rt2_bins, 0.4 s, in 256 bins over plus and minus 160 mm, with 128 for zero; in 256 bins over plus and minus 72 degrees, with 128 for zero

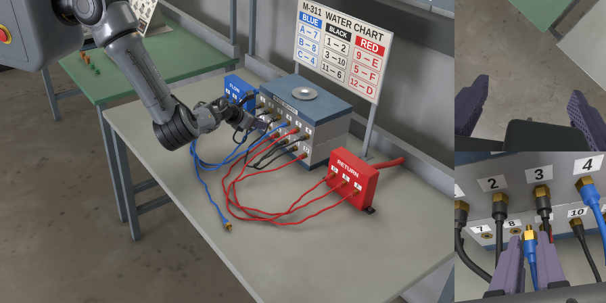R 493 -480 897, 72 -42 -55, -50 -86 0, 18. L 534 396 1439, 0 0 -100, 0 -100 0, 94. Base. Camera -763 -975 1771, 72 36 -59, 44 -90 -1

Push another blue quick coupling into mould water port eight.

0 152 138 98 128 127 128 255 128 128 128 128 128 128 0 128 128 128
